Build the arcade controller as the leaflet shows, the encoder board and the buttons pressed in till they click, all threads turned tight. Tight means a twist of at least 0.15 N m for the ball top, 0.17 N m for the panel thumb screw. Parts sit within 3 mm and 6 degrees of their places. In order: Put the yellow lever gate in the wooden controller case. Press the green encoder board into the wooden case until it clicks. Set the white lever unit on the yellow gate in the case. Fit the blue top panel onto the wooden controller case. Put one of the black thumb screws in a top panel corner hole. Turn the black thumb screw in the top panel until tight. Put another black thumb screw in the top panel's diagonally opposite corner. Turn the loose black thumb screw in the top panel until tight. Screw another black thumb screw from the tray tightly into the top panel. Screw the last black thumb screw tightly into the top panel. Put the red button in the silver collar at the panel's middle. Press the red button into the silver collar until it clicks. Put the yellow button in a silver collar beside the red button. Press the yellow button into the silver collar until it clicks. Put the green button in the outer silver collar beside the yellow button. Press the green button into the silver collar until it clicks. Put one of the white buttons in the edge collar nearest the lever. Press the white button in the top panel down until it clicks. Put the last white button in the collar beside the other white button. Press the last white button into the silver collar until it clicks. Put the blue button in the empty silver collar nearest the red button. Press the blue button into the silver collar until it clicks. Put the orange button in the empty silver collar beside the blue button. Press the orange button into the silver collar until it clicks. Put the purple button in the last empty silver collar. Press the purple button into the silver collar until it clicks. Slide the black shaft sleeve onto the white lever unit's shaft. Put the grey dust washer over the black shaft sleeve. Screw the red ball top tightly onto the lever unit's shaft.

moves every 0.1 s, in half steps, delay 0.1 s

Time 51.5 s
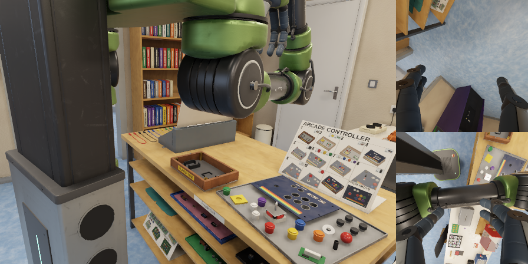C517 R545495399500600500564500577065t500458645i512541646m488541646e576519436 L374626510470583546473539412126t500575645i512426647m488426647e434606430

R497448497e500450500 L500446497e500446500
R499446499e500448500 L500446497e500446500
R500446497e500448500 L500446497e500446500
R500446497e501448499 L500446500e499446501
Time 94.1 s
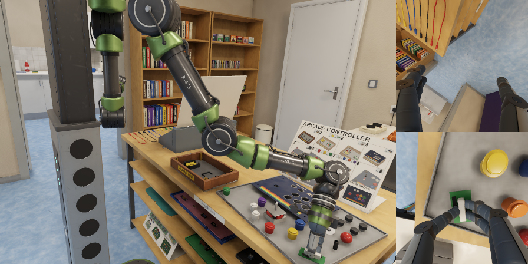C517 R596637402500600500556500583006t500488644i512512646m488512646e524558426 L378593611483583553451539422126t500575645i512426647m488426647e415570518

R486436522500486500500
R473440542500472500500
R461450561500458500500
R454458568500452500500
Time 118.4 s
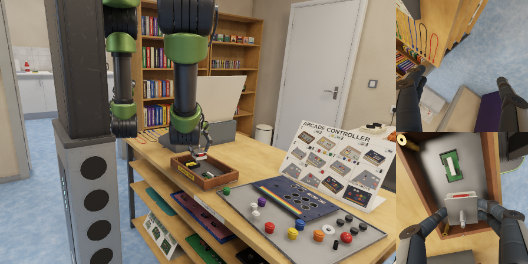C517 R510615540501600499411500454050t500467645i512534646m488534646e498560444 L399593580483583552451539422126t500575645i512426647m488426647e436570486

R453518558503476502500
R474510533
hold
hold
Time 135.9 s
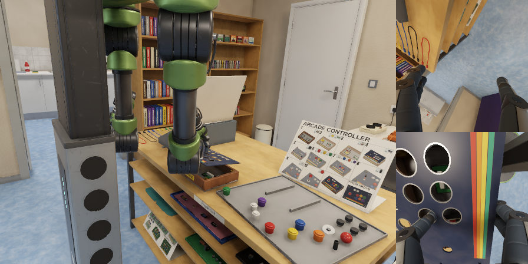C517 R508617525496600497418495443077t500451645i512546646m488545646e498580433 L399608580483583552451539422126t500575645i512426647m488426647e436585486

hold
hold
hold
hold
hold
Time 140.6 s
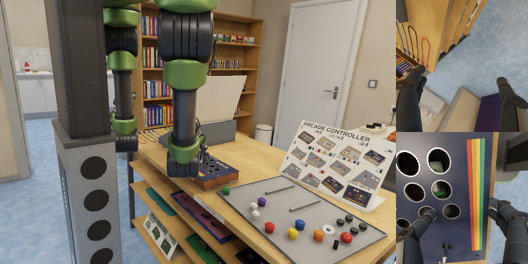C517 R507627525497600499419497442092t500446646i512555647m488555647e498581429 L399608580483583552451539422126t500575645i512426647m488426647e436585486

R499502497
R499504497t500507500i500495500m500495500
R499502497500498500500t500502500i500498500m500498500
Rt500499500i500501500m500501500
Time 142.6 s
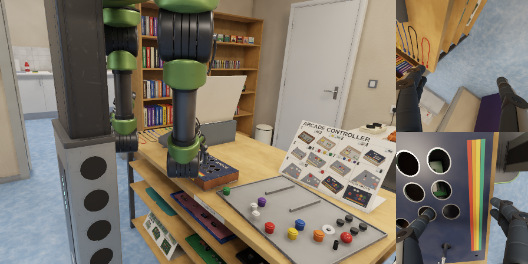C517 R507626524497600499419497441104t500439645i512560647m488560647e498581429 L399608580483583552451539422126t500575645i512426647m488426647e436585486

R560434465500514500500t500512500i500488500m500488500
R591452447500520500500t500512500i500488500m500488500
R610470435500526500500t500512500i500488500m500488500
R619484429498528499500t500512500i500488500m500488500
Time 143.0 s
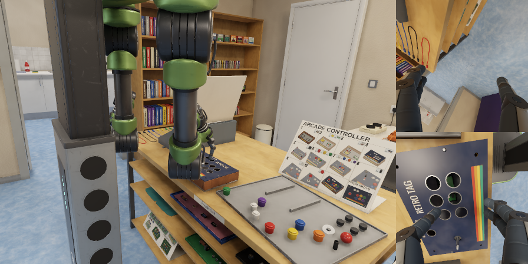C517 R516616519496600500415497448076t500453645i512546647m488547647e499582427 L399608580483583552451539422126t500575645i512426647m488426647e436585486

R622490428499530497500t500512500i500488500m500488500
R624492430499528497500t500512500i500488500m500488500
R624494430499528497500t500507500i500493500m500493500
R625498428498528499500t500507499i500495499m500495499
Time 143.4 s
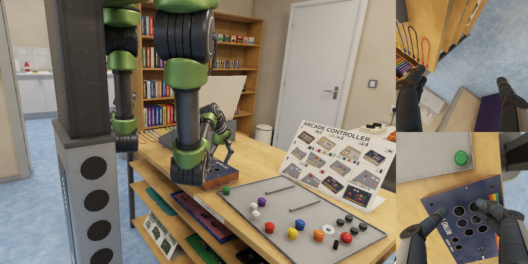C517 R536615508497600500408497462047t500468646i512532647m488532647e503583421 L399608580483583552451539422126t500575645i512426647m488426647e436585486

R623500427499530497500t500503500i500497500m500497500
R624502430499530497500t500505499i500496499m500496499
R622504428499530497500t500514496i500488498m500488498
R622506428497528498500t500502500i500499500m500499500
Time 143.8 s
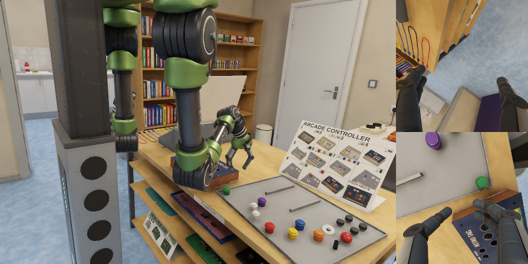C517 R556615497497600500403497478036t500474645i512527646m488527646e506584418 L399608580483583552451539422126t500575645i512426647m488426647e436585486

R622506428497528498500t500508498i500493499m500493499
R624506430499528497500t500493502i500504501m500503501
R624506430499530497500i500503501
R625508428499530497500t500493502
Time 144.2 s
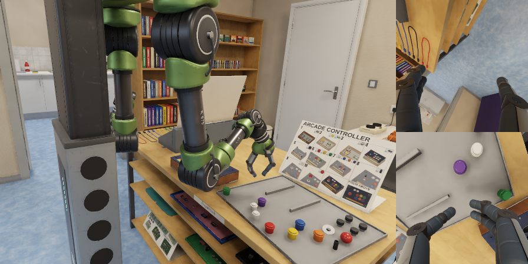C517 R576616486497600500400497493028t500478644i512523646m488523646e511583418 L399608580483583552451539422126t500575645i512426647m488426647e436585486

R622506428499530497500
R624506430499528497500
R622508428499528497500
R624510430499528497500
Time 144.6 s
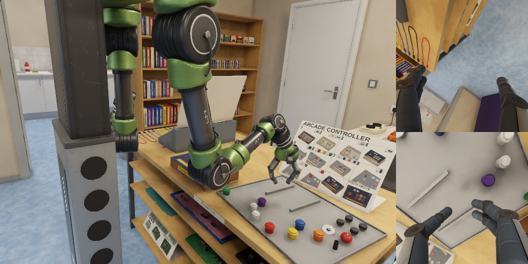C517 R597618475498600500401498510035t500473645i512526646m488525646e518582419 L399608580483583552451539422126t500575645i512426647m488426647e436585486

R622512428499530497500
R622514428499530497500
R622516428499530497500
R621518430499530497500
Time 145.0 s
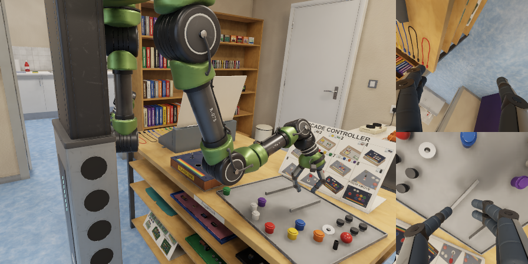C517 R617620464498600500404498526035t500473645i512526646m488525646e528578421 L399608580483583552451539422126t500575645i512426647m488426647e436585486

R621518430499528497500
R620520432499528497500
R614520433499526497500
R595516444499524497500
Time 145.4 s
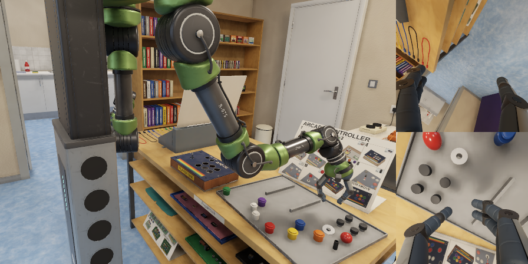C517 R636623453499600500409499541035t500473645i512526646m488525646e541572422 L399608580483583552451539422126t500575645i512426647m488426647e436585486

R570512457499518497500
R541506474
R519502486
hold
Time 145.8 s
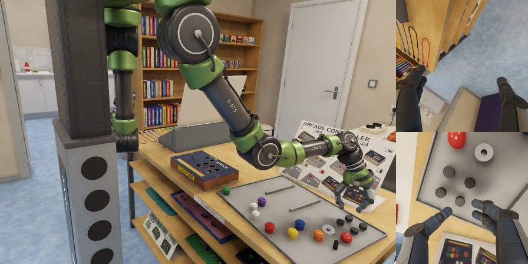C517 R648626446499600500413500550035t500473645i512526646m488525646e552566423 L399608580483583552451539422126t500575645i512426647m488426647e436585486

hold
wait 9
R497498501
hold
hold
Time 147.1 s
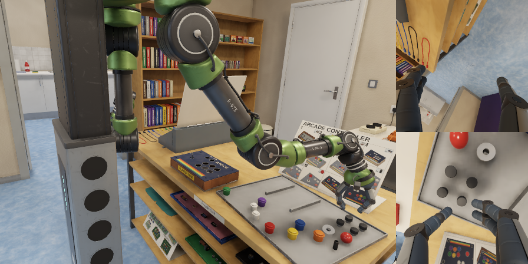C517 R648626446500600500413500550035t500473645i512526646m488525646e553565423 L399608580483583552451539422126t500575645i512426647m488426647e436585486

R499520497
R502540494
R502554494
R503552495
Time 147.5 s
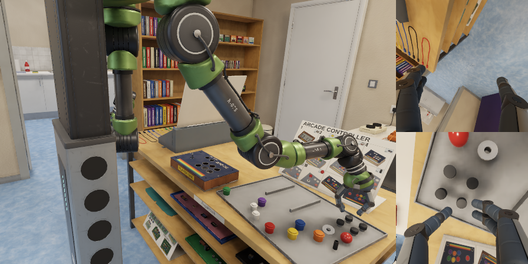C517 R648629446500600500413500550035t500473645i512526646m488525646e553565423 L399608580483583552451539422126t500575645i512426647m488426647e436585486

R501534498
R499518497
hold
Rt500504500i500496500m500497500
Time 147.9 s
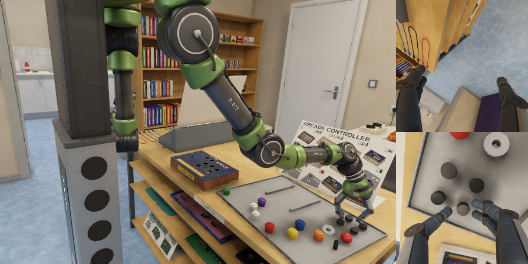C517 R649635445500600499413500550035t500473645i512526646m488525646e555564423 L399608580483583552451539422126t500575645i512426647m488426647e436585486

R498498499t500512500i500488500m500489500
Rt500509500i500492500m500492500
Rt500504499i500497500m500497500
Rt500503500i500497500m500498500
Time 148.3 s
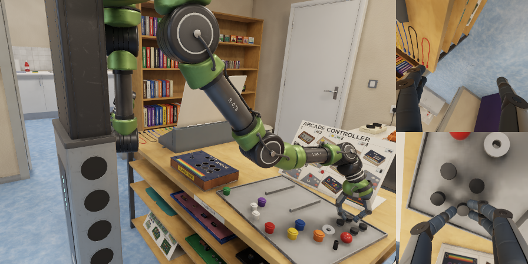C517 R649635445500600500413500550018t500482646i512517647m488518646e554564423 L399608580483583552451539422126t500575645i512426647m488426647e436585486

Rt500503499
Rt500508497i500494498m500494498
Rt500512495i500491497m500491497
Ri500491496
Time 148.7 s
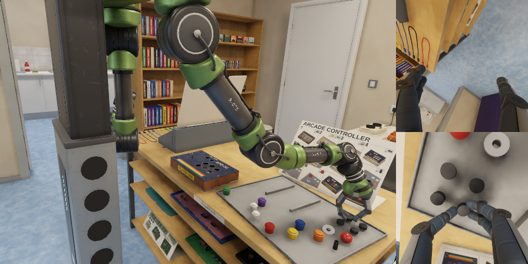C517 R649635445500600500413500550015t500484645i512516646m488517646e554564423 L399608580483583552451539422126t500575645i512426647m488426647e436585486

Rm500491497
Ri500491497
hold
Rm500491497
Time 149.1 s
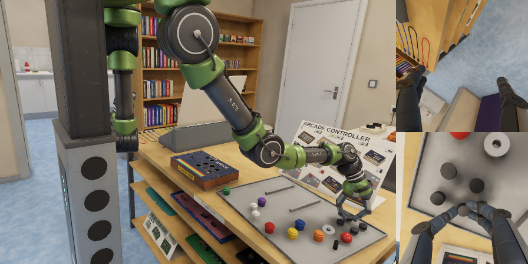C517 R649635445500600500413500550014t500485644i512516646m488517646e554564423 L399608580483583552451539422126t500575645i512426647m488426647e436585486

hold
hold
R498478499
R494456501
R475438513500494500500
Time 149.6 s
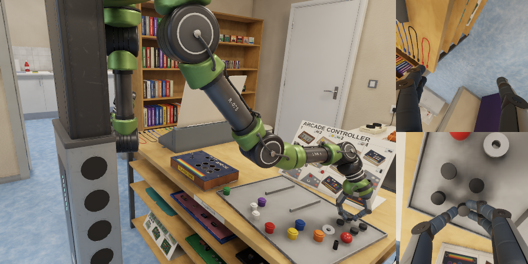C517 R649634445500600500413500550014t500485644i512516646m488517646e554564423 L399608580483583552451539422126t500575645i512426647m488426647e436585486

R451432528500486500500
R420442546500476500500
R399454561502468501500
R384466570502462501500
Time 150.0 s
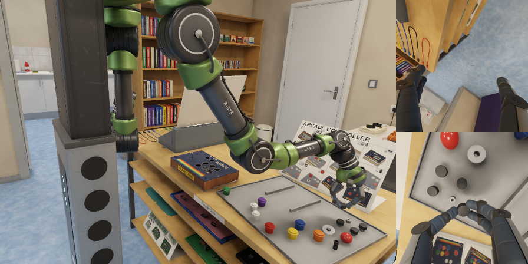C517 R641624450501600500410501543014t500485644i512515646m488517646e548569422 L399608580483583552451539422126t500575645i512426647m488426647e436585486

R379472574502460501500
R377474573500460500500
R379474574499462502500
R377476573499462502500
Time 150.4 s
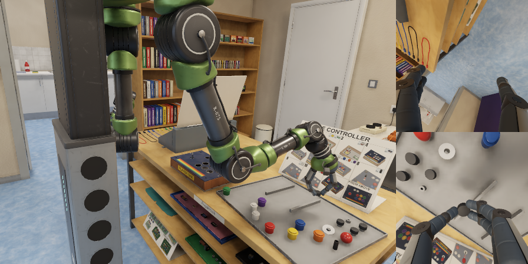C517 R622619462501600500402501522014t500485644i512515646m488517646e533576421 L399608580483583552451539422126t500575645i512426647m488426647e436585486

R379478574501462503500
R377480573502462501500
R377482573502462501500
R377484573500460500500
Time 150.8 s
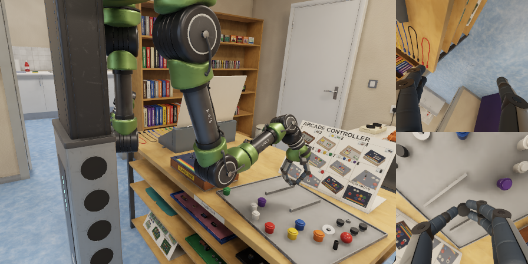C517 R605616473500600500400500504014t500485644i512515646m488517646e522580420 L399608580483583552451539422126t500575645i512426647m488426647e436585486

R377488573499460502500
R377488573501460503500
R377488573501462503500
R377488573502462501500
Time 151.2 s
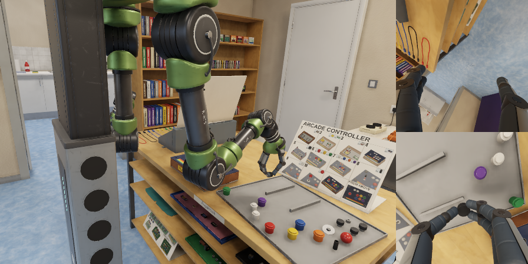C517 R583614487501600499402500479014t500485644i512515646m488517646e514582419 L399608580483583552451539422126t500575645i512426647m488426647e436585486

R379488574502462501500
R379488574502462501500
R377490573501462503500
R377490573501462503500
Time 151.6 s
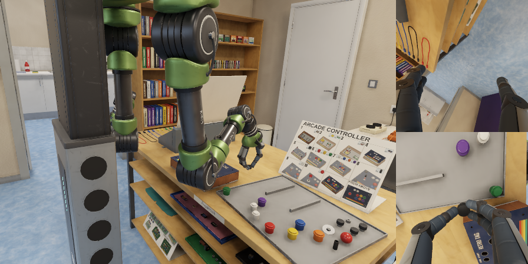C517 R563612499501600500409501459014t500485644i512515646m488517646e509583419 L399608580483583552451539422126t500575645i512426647m488426647e436585486

R377488573502462501500
R377488573502460501500
R377488573500460500500
R377490573499460502500
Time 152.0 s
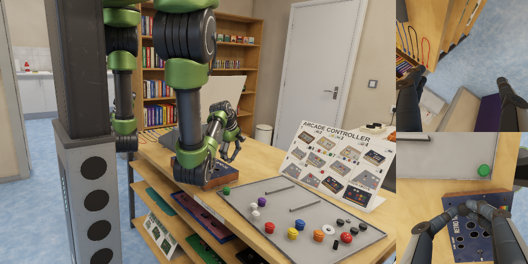C517 R543610511501600500420500440014t500485644i512515646m488517646e506583422 L399608580483583552451539422126t500575645i512426647m488426647e436585486

R377492573500462500500
R377494573502462501500
R377496573502462501500
R377498573501462503500
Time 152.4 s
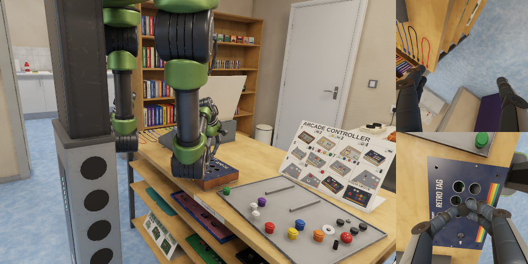C517 R523609524501600499435500424014t500485644i512515646m488517646e502581428 L399608580483583552451539422126t500575645i512426647m488426647e436585486

R377500573501462503500
R377502573502462501500
R378504572502462501500
R379504570502462501500t500509497m500490496
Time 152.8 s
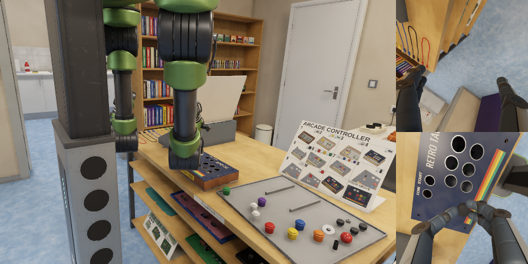C517 R504610536501600499452500412014t500485644i512515646m488517646e498578437 L399608580483583552451539422126t500575645i512426647m488426647e436585486

R386504567502464501500
R405502556502470501500
R429502540502478501500
R459500523502486501500
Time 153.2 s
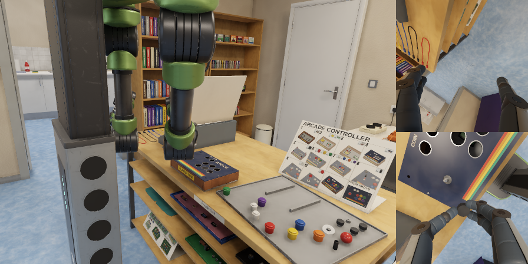C517 R486611547501600499470500405014t500485644i512515646m488516646e493574446 L398608580483583552451539422126t500575645i512426647m488426647e436585486

hold
hold
hold
hold
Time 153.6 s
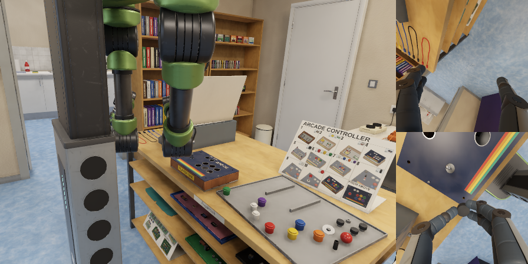C517 R482611549500600500474500403014t500485645i512515646m488516646e491572448 L399608580483583552451539422126t500575645i512426647m488426647e436585486

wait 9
R500498496
hold
hold
hold
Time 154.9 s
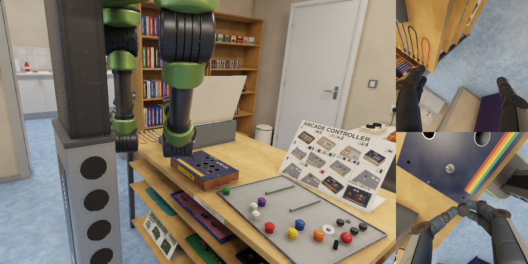C517 R482611549500600500474500403014t500485644i512515646m488516646e491572448 L399608580483583552451539422126t500575645i512426647m488426647e436585486

hold
R499514497
R499530494
R500548493
R499554494
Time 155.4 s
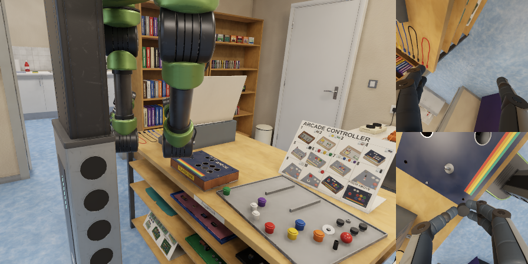C517 R482614549500600500474500403014t500485645i512515646m488516646e491573448 L399608580483583552451539422126t500575645i512426647m488426647e436585486

R500550496
R500540496
R500528496
R499518497
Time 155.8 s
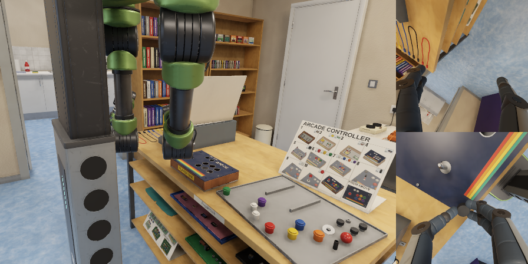C517 R482621548500600500474500403014t500485645i512515646m488516646e491573446 L399608580483583552451539422126t500575645i512426647m488426647e436585486

R499512497
R499508497500508500500
R500506496500546500500
R500504496500588500500
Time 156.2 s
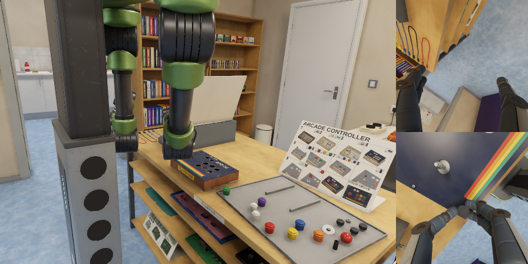C517 R483624548500600500472500404014t500484645i512514646m488516645e491574446 L399608580483583552451539422126t500575645i512426647m488426647e436585486

R500502493500624500500t500511496m500492498
R500502493500640500500
R500502493501646498500
R500502493499640497500
